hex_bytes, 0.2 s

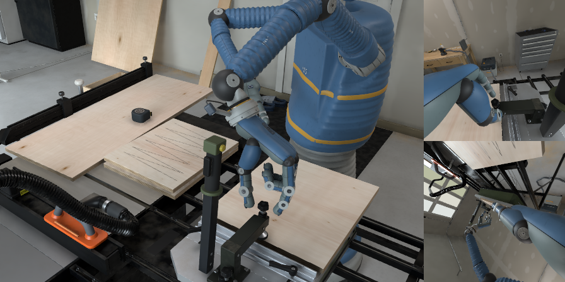R 130 634 1538, -2 -76 -65, 13 64 -75, 42, tips 93 165 119, 46 222 163, 8 245 162, -30 231 155. L 136 691 884, -12 94 -32, -94 0 34, 27, tips 26 -38 198, 27 -112 200, 11 -70 119, -18 -65 107. Camera 962, 0 50 87, 100 -1 0

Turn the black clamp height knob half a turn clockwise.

7FC7F97FD800800800B868008008008008008008008008008008008007FC8017F8800800800D2F800800800800800800800800800800800800
